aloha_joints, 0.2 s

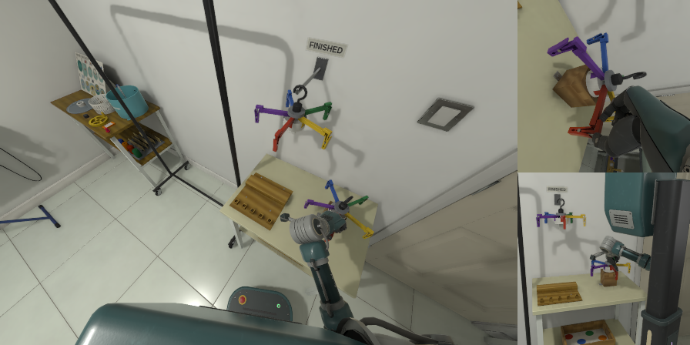R joints -11 11 -20 121 -43 -96 33, 366 -231 146, -18 -47 -86, 88 -48 8, 11, tips 15 28 124, 16 64 125, 6 44 72, -10 40 64, -21 40 58. Torso joints 842. Base. Camera 125 7 789, 60 8 -80, 13 -99 0
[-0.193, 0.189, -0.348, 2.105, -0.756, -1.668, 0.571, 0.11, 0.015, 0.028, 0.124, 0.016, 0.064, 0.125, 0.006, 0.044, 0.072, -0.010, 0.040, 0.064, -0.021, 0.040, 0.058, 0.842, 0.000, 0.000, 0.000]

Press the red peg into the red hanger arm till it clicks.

[-0.195, 0.191, -0.344, 2.108, -0.753, -1.667, 0.570, 0.00, 0.016, 0.036, 0.122, 0.016, 0.058, 0.123, 0.006, 0.044, 0.069, -0.010, 0.040, 0.061, -0.020, 0.040, 0.056, 0.842, 0.000, 0.000, 0.000]
